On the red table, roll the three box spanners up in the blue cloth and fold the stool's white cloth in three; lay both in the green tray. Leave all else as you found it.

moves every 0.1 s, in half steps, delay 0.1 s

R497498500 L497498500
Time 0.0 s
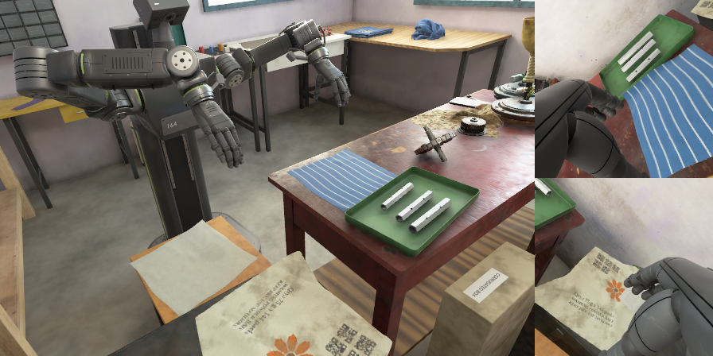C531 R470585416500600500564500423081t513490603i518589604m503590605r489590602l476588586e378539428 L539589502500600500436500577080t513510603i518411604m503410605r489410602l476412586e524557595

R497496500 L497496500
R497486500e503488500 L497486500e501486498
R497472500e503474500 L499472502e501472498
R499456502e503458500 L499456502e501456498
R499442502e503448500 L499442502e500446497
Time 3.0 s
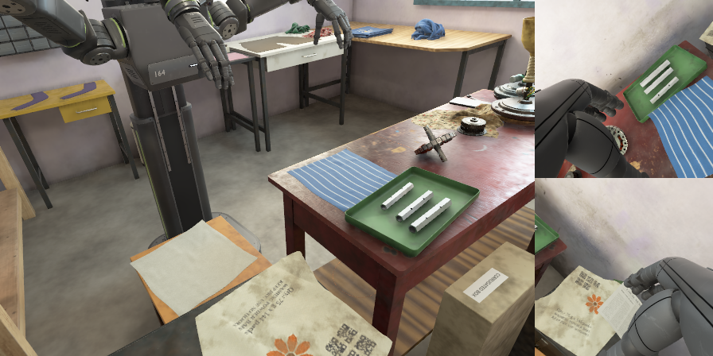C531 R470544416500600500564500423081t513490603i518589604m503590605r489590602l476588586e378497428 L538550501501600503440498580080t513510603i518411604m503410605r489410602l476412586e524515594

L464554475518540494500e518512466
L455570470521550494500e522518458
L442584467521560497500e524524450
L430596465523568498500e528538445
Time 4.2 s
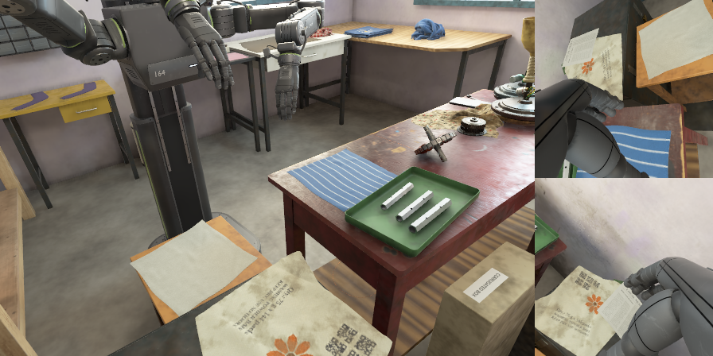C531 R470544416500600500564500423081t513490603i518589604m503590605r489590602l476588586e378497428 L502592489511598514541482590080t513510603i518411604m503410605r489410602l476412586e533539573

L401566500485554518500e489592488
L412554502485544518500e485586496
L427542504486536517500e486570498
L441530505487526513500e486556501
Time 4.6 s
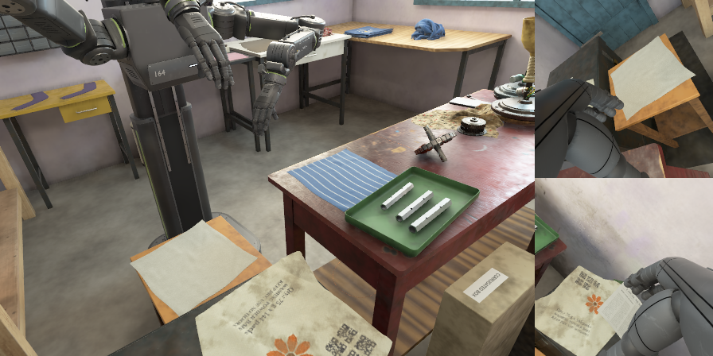C531 R470544416500600500564500423081t513490603i518589604m503590605r489590602l476588586e378497428 L488601489504600505564494576080t513510603i518411604m503410605r489410602l476412586e531553571

L458520504489518509500e489540504
L473512504
L487506503497506503500
hold
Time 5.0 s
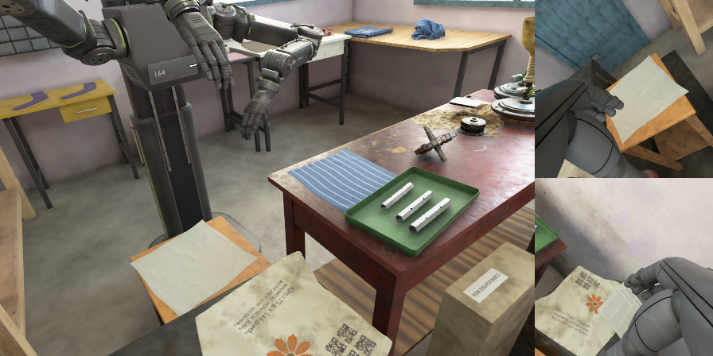C531 R470544416500600500564500423081t513490603i518589604m503590605r489590602l476588586e378497428 L482604489500600500571500571080t513510603i518411604m503410605r489410602l476412586e530557572

hold
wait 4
L496496502
hold
hold
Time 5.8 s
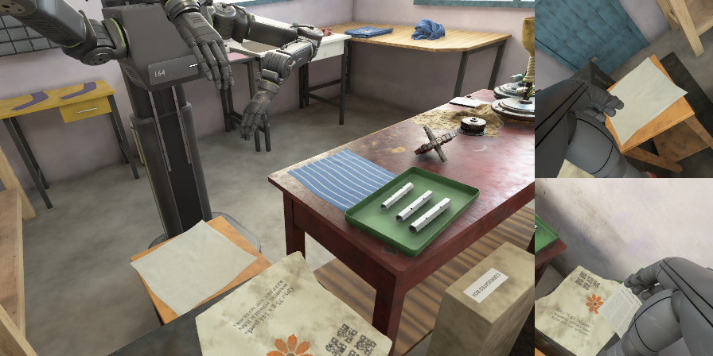C531 R470544416500600500564500423081t513490603i518589604m503590605r489590602l476588586e378497428 L482604489500600500571500571080t513510603i518411604m503410605r489410602l476412586e530558572

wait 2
R499500504501500498500
R505506512509502495500
R517514533526508485500
R537524559551514473500e509520489
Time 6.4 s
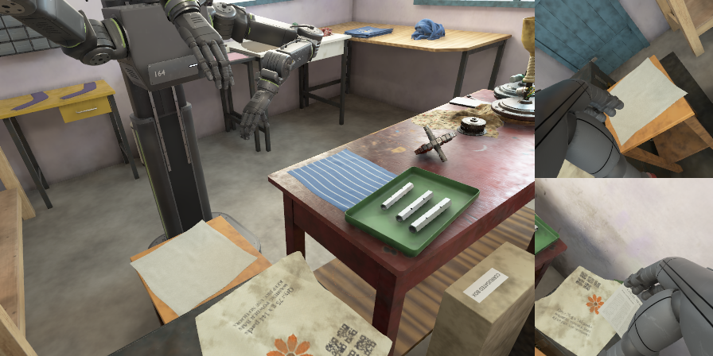C531 R470544416501600502564501423081t513490603i518589604m503590605r489590602l476588586e378498428 L482604489500600500571500571080t513510603i518411604m503410605r489410602l476412586e530558571

R553526589580526460500e512530486
R571520614611538452500e515540482
R584502630641554446500e515554476
R591474631673572446500e515566473
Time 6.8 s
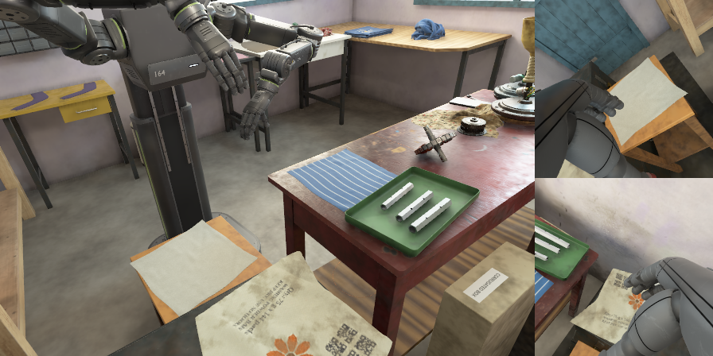C531 R480548431524588541555523420081t513490603i518589604m503590605r489590602l476588586e380503425 L482604489500600500571500571080t513510603i518411604m503410605r489410602l476412586e530558571

R596446609703590453500e513576472 L499500502
R594420565731604463500e510586472
R587412505754614477500
R574428437773620491500
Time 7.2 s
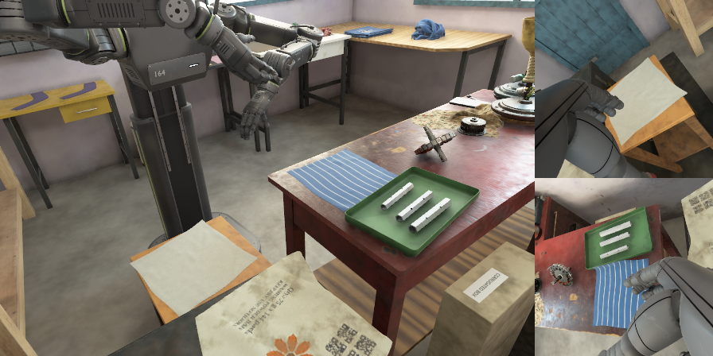C531 R496537449568507573537583458081t513490603i518589604m503590605r489590602l476588586e382514421 L482604489500600500571500571080t513510603i518411604m503410605r489410602l476412586e530557572

R554470373788620501500
R527532330794620506500
R497602313795622509500
R466666326786622510500e493606496
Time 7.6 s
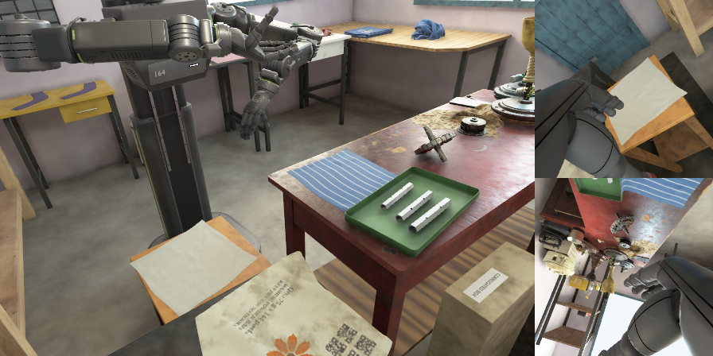C531 R506531428588460474546561564081t513490603i518589604m503590605r489590602l476588586e383530419 L482604489500600500571500571080t513510603i518411604m503410605r489410602l476412586e530557572

R436716358771624510500e492596501
R409738400748628512500e483588504
R388736438720630514500e479576506
R374716470689628517500e475566508
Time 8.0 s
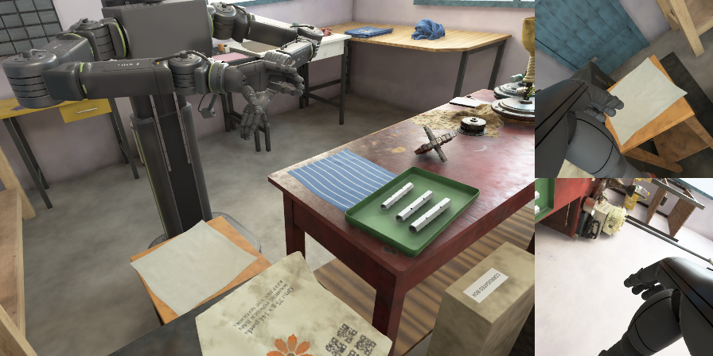C531 R496565404548552429588471538081t513490603i518589604m503590605r489590602l476588586e380544419 L482604489500600500571500571080t513510603i518411604m503410605r489410602l476412586e530558572

R372684495657618521500
R383648512623602524500
R404610521593582523500
R430574522564560520500
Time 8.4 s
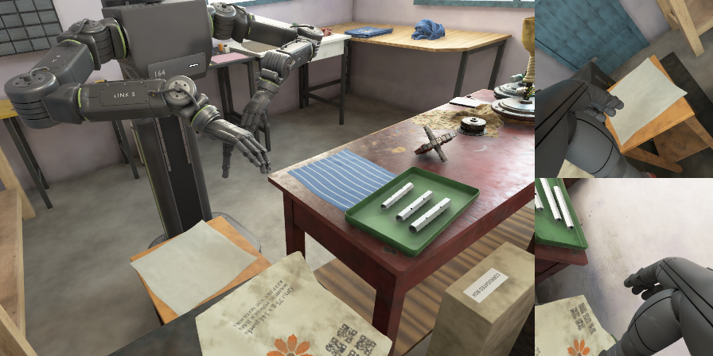C531 R476595403509597478589482457081t513490603i518589604m503590605r489590602l476588586e376551420 L482604489500600500571500571080t513510603i518411604m503410605r489410602l476412586e530557572

R455542517538536514500
hold
hold
hold
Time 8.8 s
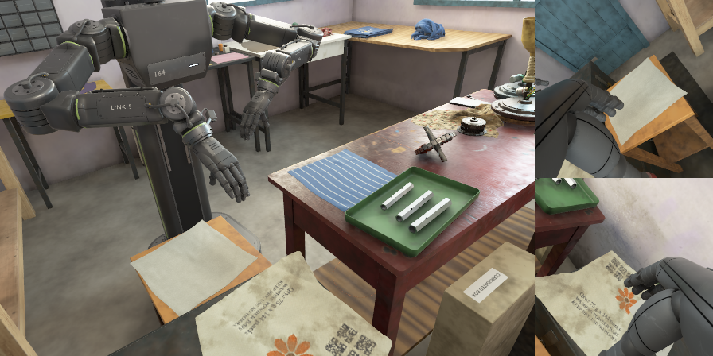C531 R469602407500600499579500438081t513490603i518589604m503590605r489590602l476588586e375553420 L482604489500600500571500571080t513510603i518411604m503410605r489410602l476412586e530557572

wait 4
R497498503
hold
hold
hold
B500501500
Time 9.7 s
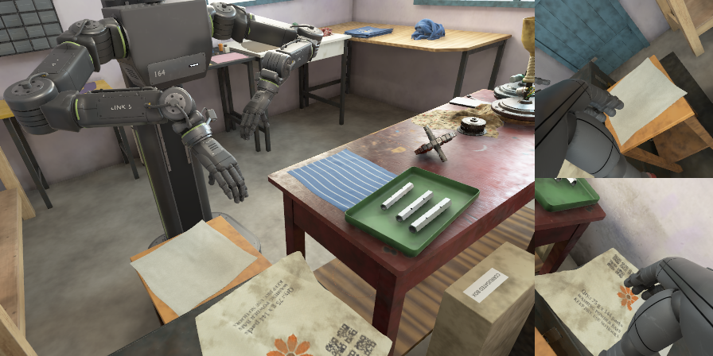C531 R469602407500600500578500438081t513490603i518589604m503590605r489590602l476588586e375553420 L482604489500600500571500571080t513510603i518411604m503410605r489410602l476412586e530557572

B500509499
R499498502 B499523498
R502496504500502500500 B498539497
B497550497
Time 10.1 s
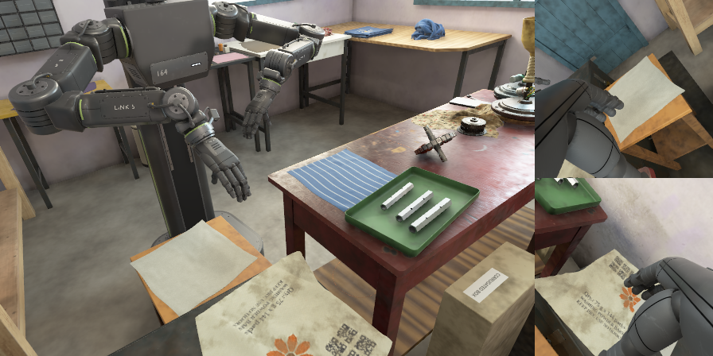C531 R473602411500600500578500437081t513490603i518589604m503590605r489590602l476588586e380553426 L487604493501600501571499570080t513510603i518411604m503410605r489410602l476412586e536557577

B497555496
B498553496
B499544496
R494502495 B499530498
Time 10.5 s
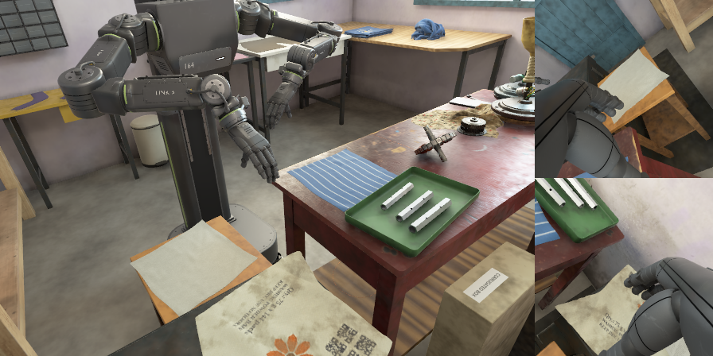C531 R491602427499600500577500436081t513490603i518589604m503590605r489590602l476588586e395553441 L505604509500600500572500569080t513510603i518411604m503410605r489410602l476412586e552557589

B500514499
B503507500
B509511499
B517522498
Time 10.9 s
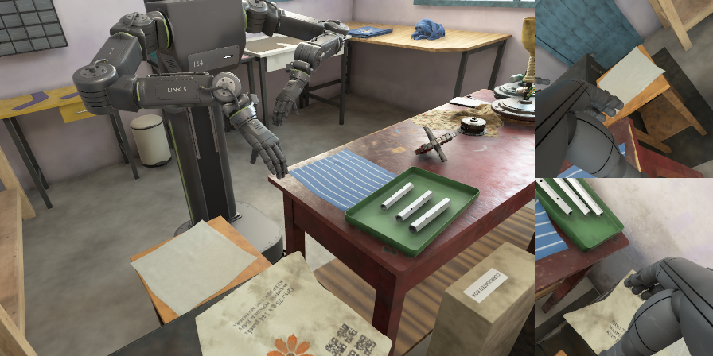C531 R492602427500600500577500436081t513490603i518589604m503590605r489590602l476588586e399553443 L507604510501600500572499569080t513510603i518411604m503410605r489410602l476412586e557558591

B524533496
B530541496
B534548496
B538552495
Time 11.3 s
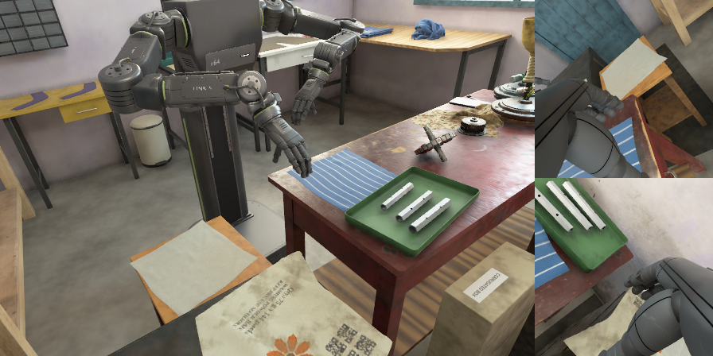C531 R512602428500600500576500435081t513490603i518589604m503590605r489590602l476588586e418553444 L528604510500600500573500569080t513510603i518411604m503410605r489410602l476412586e577557591

B540554494
B542555496
B541555496
B539551494
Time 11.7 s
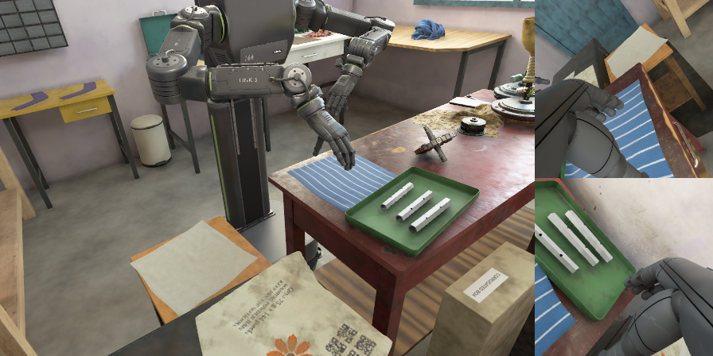C531 R541603426500600501575501434081t513490603i518589604m503590605r489590602l476588586e444553446 L558605508500600501574499567080t513510603i518411604m503410605r489410602l476412586e606558589

B535547494
B529541496
B522534497
B516525498
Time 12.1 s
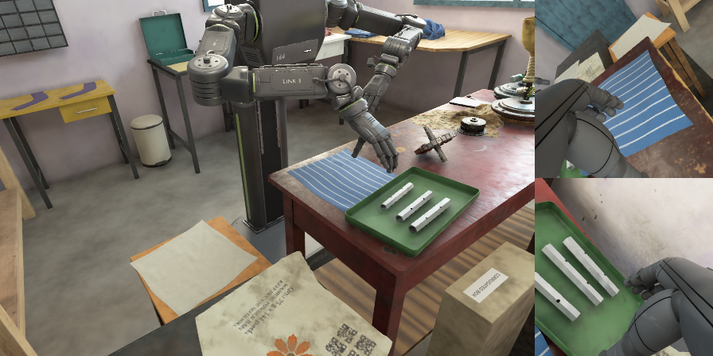C531 R558602428500600500574500433081t513490603i518589604m503590605r489590602l476588586e464553447 L576604510500600500575500566080t513510603i518411604m503410605r489410602l476412586e628557589

B510515498
hold
hold
hold
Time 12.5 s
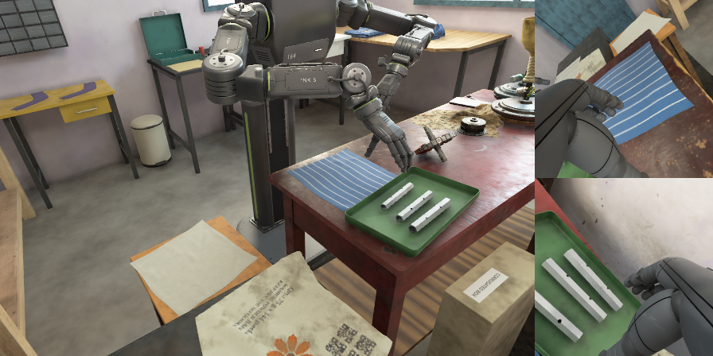C531 R561602427500600500574500433081t513490603i518589604m503590605r489590602l476588586e468553447 L580604509500600500575500566080t513510603i518411604m503410605r489410602l476412586e633557588

hold
hold
hold
hold
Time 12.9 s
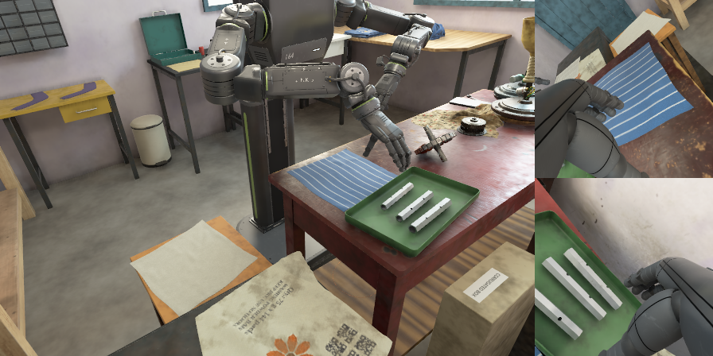C531 R562602428500600500574500433081t513490603i518589604m503590605r489590602l476588586e469553447 L580604509500600500575500566080t513510603i518411604m503410605r489410602l476412586e632557588

hold
R502504504t500501500i500499500m500499500r500499500l500499500 Lt500499500i500501500m500501500r500501500l500501500
R508512506t500506501i500494501m500493500r500493500l500495503 Lt500494501i500506501m500507500r500507500l500505503
R515520510501500498500t500511501i500488501m500488500r500488500l500492504 Lt500489501i500512501m500512500r500512500l500508504
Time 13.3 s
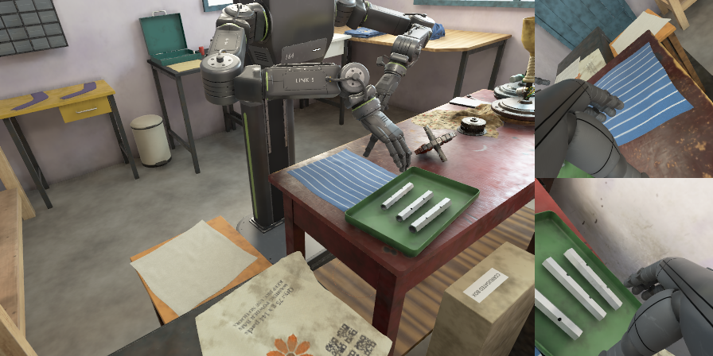C531 R563603428500600500574500433080t513493604i518585605m503586605r490586602l476585587e469553447 L580604509500600500575500566079t513507604i518415605m503414605r490414602l476415587e632557589

R518526513t500515501i500486501m500488500r500488500 Lt500485501i500514501m500512500r500512500
R523534516503502497500t500513500i500488500m500488500r500488500l501493503 Lt500487500i500512500m500512500r500512500l501507503
R526538519t500512500i500489500m500488500r500488500l501492502 Lt500488500i500511500m500512500r500512500l501508502
R532544521503502497500t500512500i500489500m500488500r500488500l500488502 Lt500488500i500511500m500512500r500512500l500512502
